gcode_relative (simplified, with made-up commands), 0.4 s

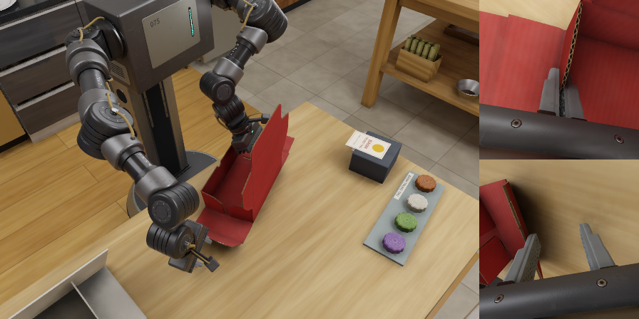R 621 -406 39, -8 41 -91, 26 -87 -42, 50. L 523 -42 18, 48 16 -86, 30 -95 0, 3. Base. Camera 1062 -726 938, -47 50 -73, 75 66 -3

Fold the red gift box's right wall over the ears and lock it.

T1 G91 G1 X-11.6 Y32.9 Z41.7 A0.1 B-7.4 C-3.5 S50.3
T2 G91 G1 X0.0 Y0.0 Z0.0 A0.0 B0.0 C0.0 S4.7
M100 (base) -0.1 0.0 0.1
